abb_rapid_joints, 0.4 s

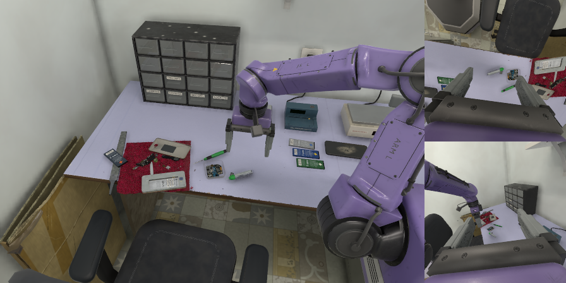R joints 136 39 76 129 13 14 109, 370 121 386, 31 95 -7, 95 -31 1, 94. L joints 163 -19 -52 123 48 -76 -42, 322 447 194, -2 1 -100, 2 100 1, 94. Torso joints 597. Camera -282 448 756, 73 12 -67, 16 -99 0
T_ROB_R: MoveAbsJ [136.2,38.6,76.0,129.4,12.6,14.1,108.8], vmax, fine, tool0;
T_ROB_R: g_MoveTo 94.0;
T_ROB_L: MoveAbsJ [162.8,-18.9,-51.8,122.7,48.2,-75.7,-42.1], vmax, fine, tool0;
T_ROB_L: g_MoveTo 94.0;
Set_torso [596.6];

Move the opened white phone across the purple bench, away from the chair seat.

T_ROB_R: MoveAbsJ [136.1,38.6,76.0,129.5,12.5,14.2,108.8], vmax, fine, tool0;
T_ROB_L: MoveAbsJ [160.2,-11.0,-50.1,119.0,28.0,-69.0,-48.0], vmax, fine, tool0;
